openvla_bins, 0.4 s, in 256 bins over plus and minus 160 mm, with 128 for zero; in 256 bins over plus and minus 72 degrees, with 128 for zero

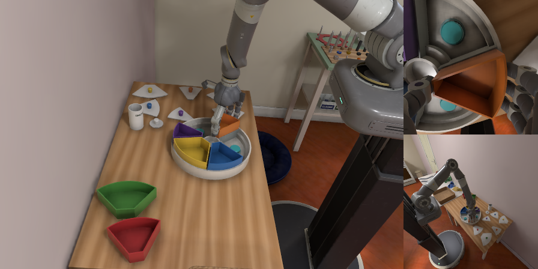R 81 -49 1198, -9 76 64, 46 -54 70, 104, tips 0 -66 176, 30 57 178, 0 61 178, -30 57 178. Camera 812, 9 -76 -65

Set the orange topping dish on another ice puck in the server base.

127 134 133 128 128 128 150 128 128 128 128 128 128 128 128 128 128 128 128
